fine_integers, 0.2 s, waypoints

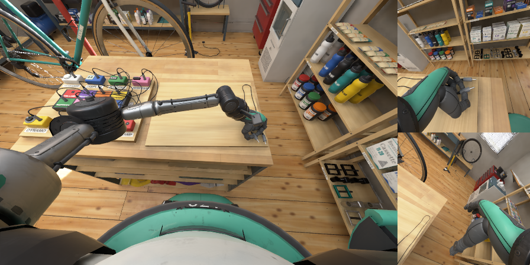R 573 -301 425, 0 0 -100, 100 0 0, 96, tips 15 -12 123, 21 106 124, 4 106 125, -13 107 122, -28 104 102. L 378 -195 15, -32 -18 -93, -49 87 0, 0, tips 19 -35 106, 19 -56 107, 7 -45 64, -10 -43 56, -22 -41 52. Base. Head 3 53. Camera 123 3 468, 51 3 -86, 5 -100 -1
57285,-30084,42538,22198,22223,-27,9600,1495,-1203,12306,2111,10565,12424,395,10633,12532,-1255,10668,12163,-2815,10436,10223,37798,-19452,1527,7040,-26828,1404,46,1866,-3488,10584,1874,-5572,10718,660,-4495,6364,-974,-4276,5632,-2180,-4136,5155,0,0,0,508,9198

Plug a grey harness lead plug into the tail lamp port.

57227,-30039,42576,22196,22221,-29,9600,1492,-1201,12307,2112,10562,12425,393,10631,12533,-1256,10666,12164,-2816,10434,10224,37910,-18780,4190,7063,-26949,1437,0,1867,-4083,10285,1971,-4969,10516,660,-4500,6298,-1015,-4246,5627,-2180,-4226,5051,10,-2,0,514,9191
